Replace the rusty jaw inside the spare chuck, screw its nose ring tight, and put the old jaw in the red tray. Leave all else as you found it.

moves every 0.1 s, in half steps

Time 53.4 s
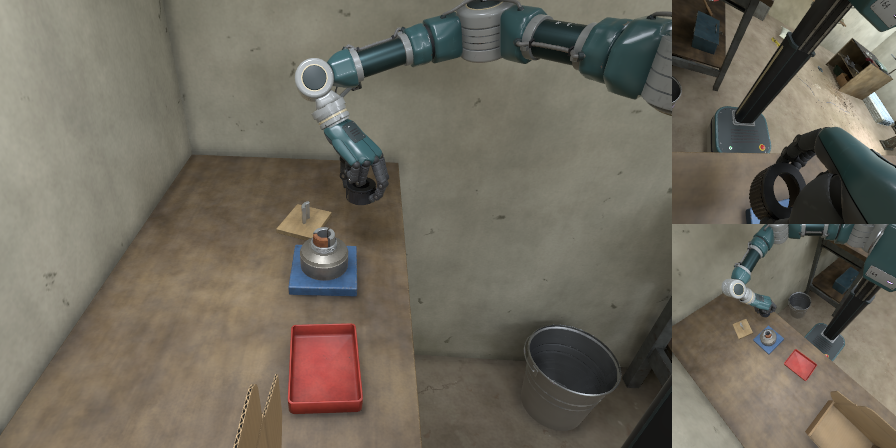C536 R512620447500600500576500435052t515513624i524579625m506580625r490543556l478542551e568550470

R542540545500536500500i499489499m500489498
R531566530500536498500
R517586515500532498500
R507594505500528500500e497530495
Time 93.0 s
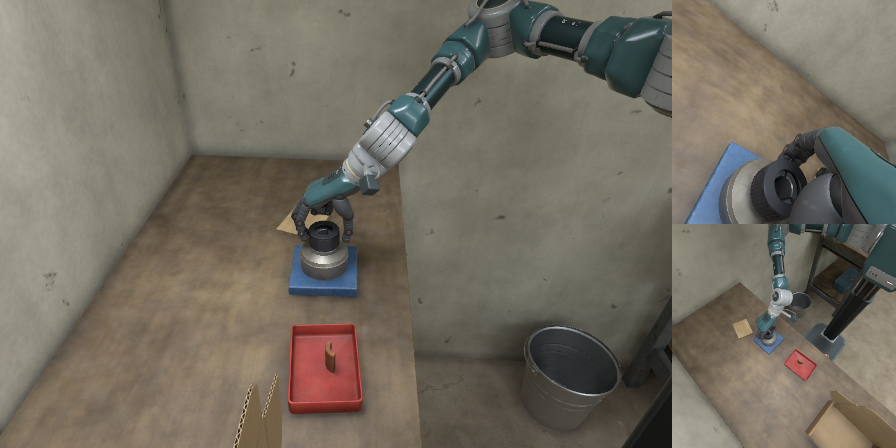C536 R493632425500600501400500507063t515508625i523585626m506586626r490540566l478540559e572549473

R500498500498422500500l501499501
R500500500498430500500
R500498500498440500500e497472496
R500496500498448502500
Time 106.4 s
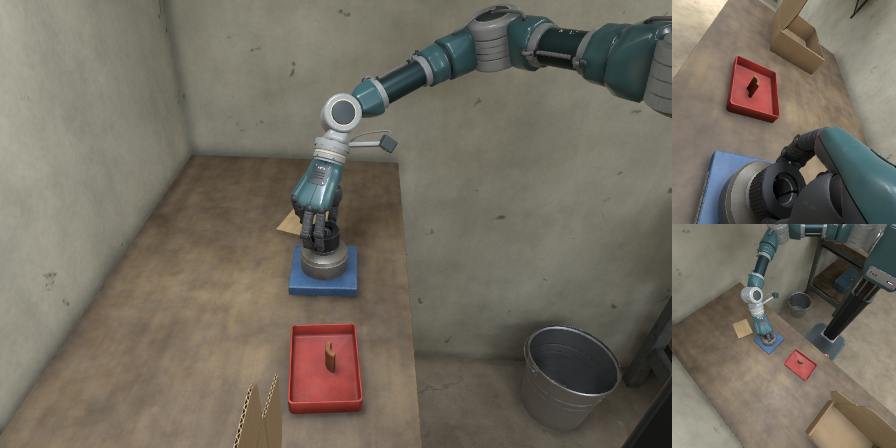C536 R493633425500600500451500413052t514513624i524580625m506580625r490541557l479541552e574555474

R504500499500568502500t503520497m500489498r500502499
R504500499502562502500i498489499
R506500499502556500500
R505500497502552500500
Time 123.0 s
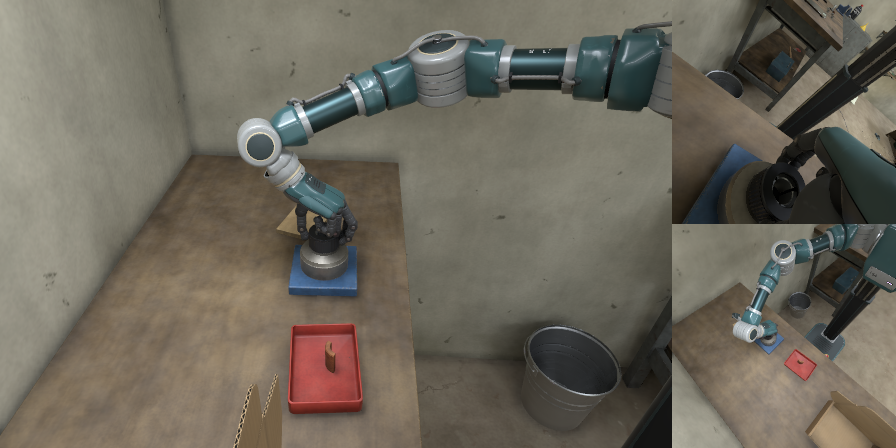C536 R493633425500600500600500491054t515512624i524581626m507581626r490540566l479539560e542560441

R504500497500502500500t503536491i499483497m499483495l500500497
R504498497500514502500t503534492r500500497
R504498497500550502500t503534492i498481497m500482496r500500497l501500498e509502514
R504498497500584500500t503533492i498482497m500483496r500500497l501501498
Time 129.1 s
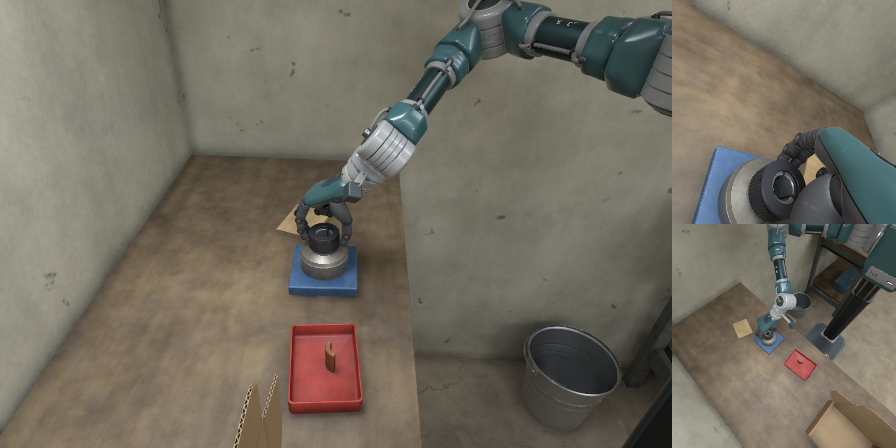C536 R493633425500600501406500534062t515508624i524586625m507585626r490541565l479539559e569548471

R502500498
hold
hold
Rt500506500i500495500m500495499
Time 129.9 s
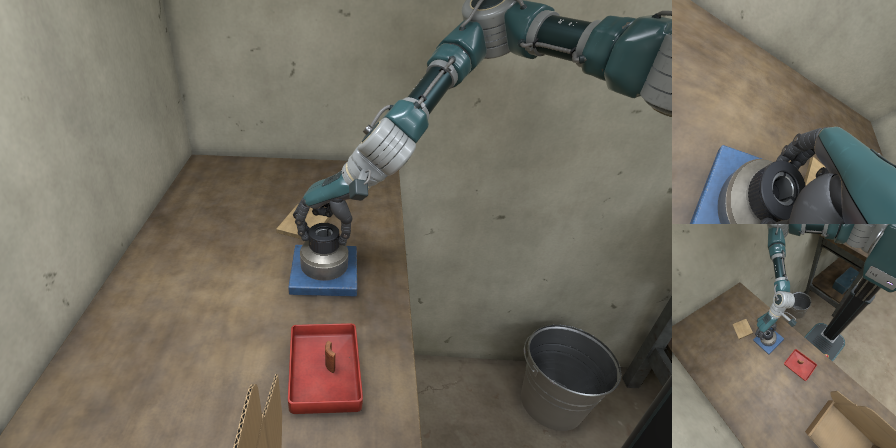C536 R493633425500600500405500531055t515512624i524582625m507581625r490540566l479539559e569548471

R504498497500502500500t502526496i499488499m499488497r500500497l500500498
Rt503535492i499483498m499483496l500500497
R502498498500506500500m499484496r500500497
R502498498502522500500t504535491i498481497m500482495r500500497l501501497
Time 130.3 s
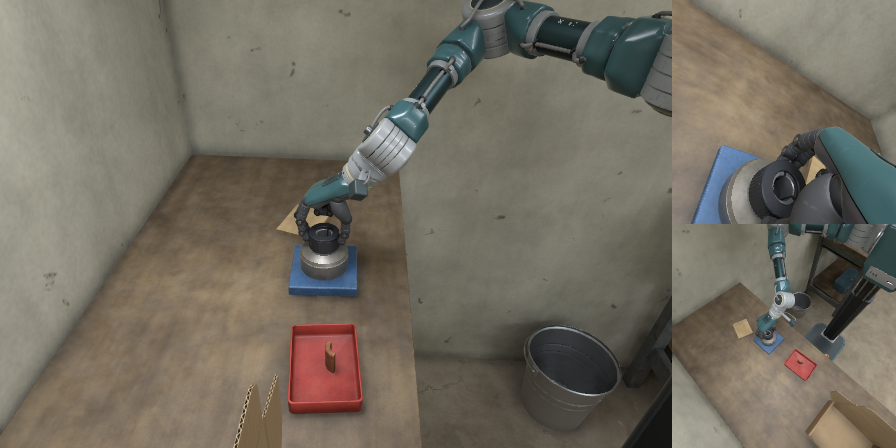C536 R493633425500600500406500533051t514515624i524581625m506580625r490540563l479539557e569549471

R502498498502540500500t504534491
R502498500500552500500t506532492i498483497m499483496r500500497l501501498
R502498502500558502500t510529494i497486498m498485497r500500497l500500498e461506471
R504498501502562500500t514526495i497488498m498487497l500500498
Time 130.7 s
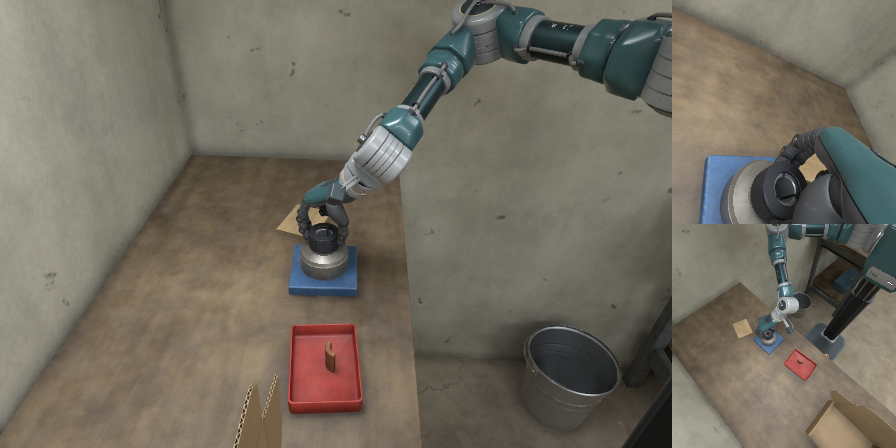C536 R493633425499600499421500561050t506515624i526579625m507581625r490540560l479540554e563550467

R504498501502558500500t516522497i497490499m498488498r500501497l500500498
R501498496500538500500t517519497i496490499m500492498l500501498
Rt517516498i497491499m500495499
Rt515514498i497492499m500498499r499501499
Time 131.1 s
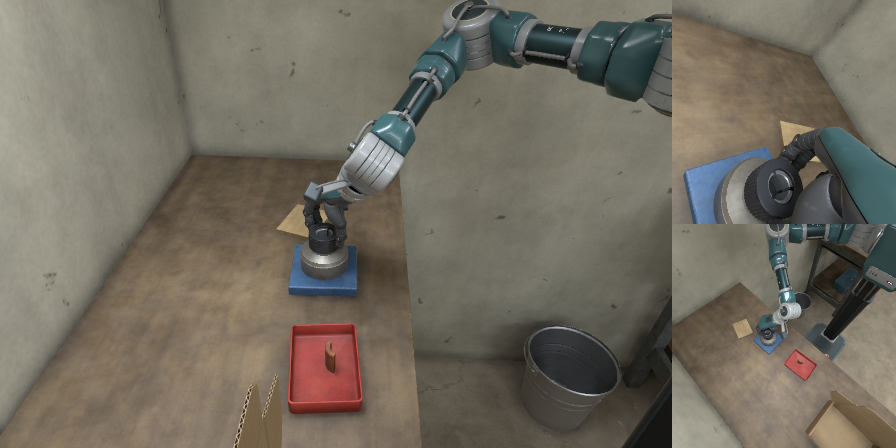C536 R494633426500600500440500580049t510515624i525581625m506577625r490541557l479541551e559551463

Ri497491499m500497499l500501499
Rt510513499i498492499l500501500
Rt503505500i500497500m500498500r501500500l500500501
Rt499500500i501500500m501500500l500499500
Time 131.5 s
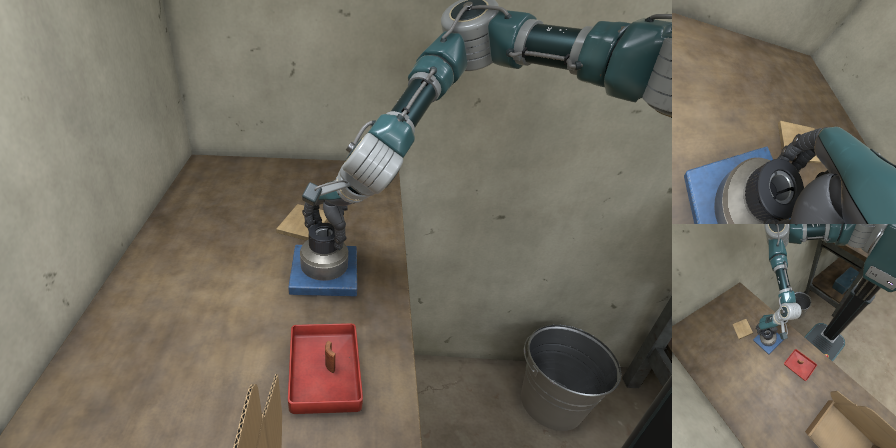C536 R493633426500600500441500580051t511513624i524581625m505578625r490542556l478541551e558551463

Rt499499500i500501500m500501500
R497494495500498500500t500499500i500502500m500502500
R499482494500486500500t501498500i500503500m500502500
R501466496500474500500t502494500i500506500m501505500r499499502l501500501
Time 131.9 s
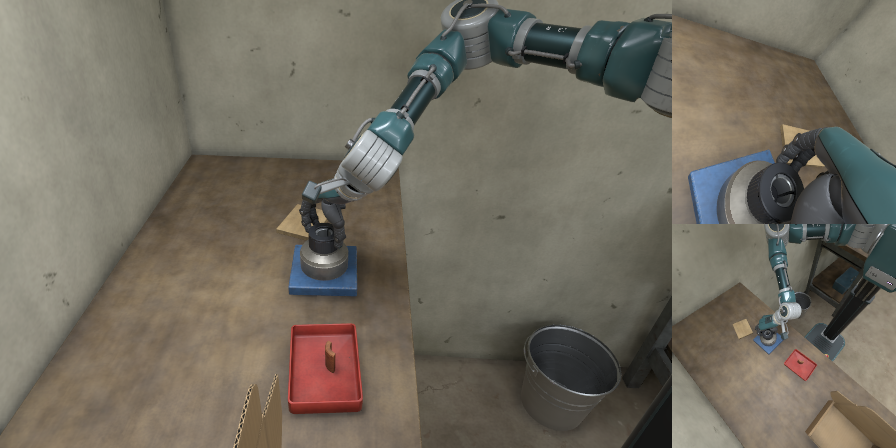C536 R493631425500600500436500577057t510511624i525584625m505581625r491542556l478541551e559551463

R505458497500466502500t504489500i500510500m501512500r500498503l501499503
R509458496501464504500t504488500i499511500m501515500r499499506l501499506
R517462494504466507500t503492500i499507500m500510500e538480527
R523466493506466511500i499502500m500503500r500500503e540484527
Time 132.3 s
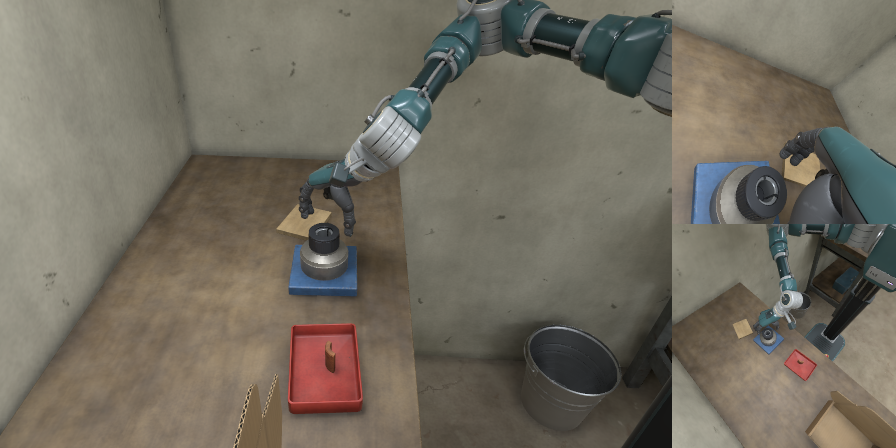C536 R495623425496600502419496559081t514499624i524595626m506595625r490540562l479540556e566547469

R531470490507468515500r500500502l500499502e544492528
R537474490509470516500r500500502l500500502e552498532
R541474490509470516500r500500502l500500502
R541478490509470516500r500500502
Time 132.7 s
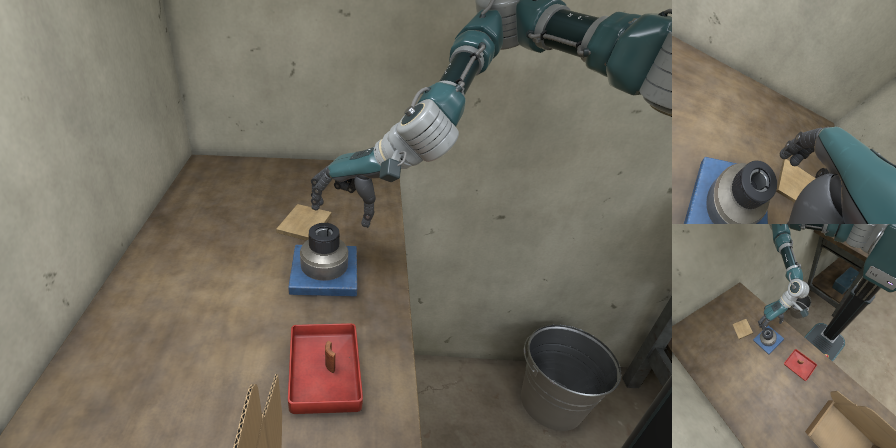C536 R502618423483598506409482539081t514499624i524594626m506594625r490540565l479539559e575546475

R538478488508470519500l500500501
R539478490508472519500r500500501
R539478490508472517500
R535480491507476515500
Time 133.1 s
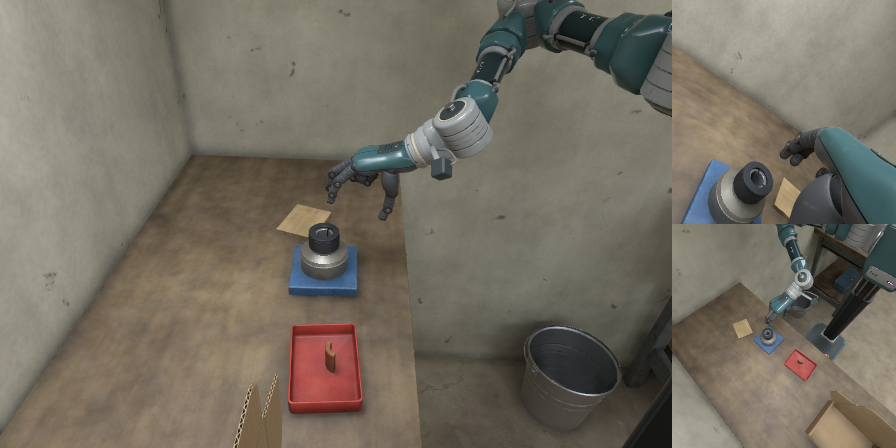C536 R509613422469595507407469518081t514499624i524594626m506594625r490540566l478539559e587547480

R521488494506484511500
R509496496
hold
hold
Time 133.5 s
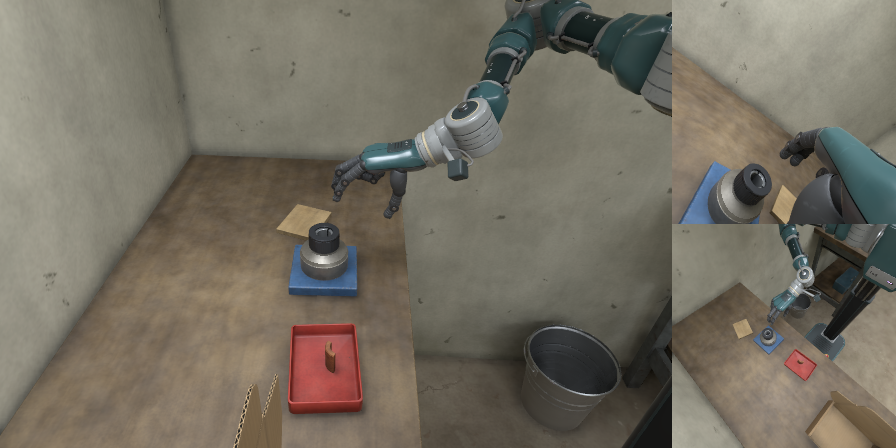C536 R510612422466594507407465513081t515499624i524594626m506594625r490540566l478539559e592548482

hold
hold
hold
hold
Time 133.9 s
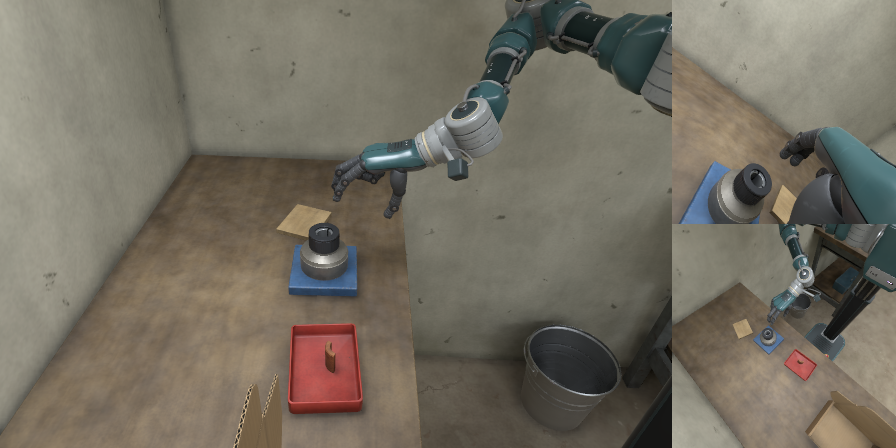C536 R510612422466594507407465513081t514499624i524594626m506594625r490540566l478539559e592548482

hold
hold
hold
hold
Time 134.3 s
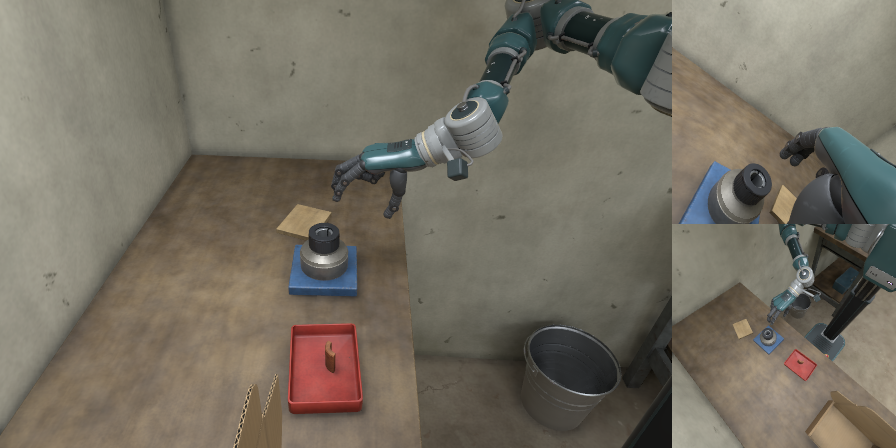C536 R510612422466594507407465513081t514499624i524594626m506594625r490540566l478539559e592548482

done
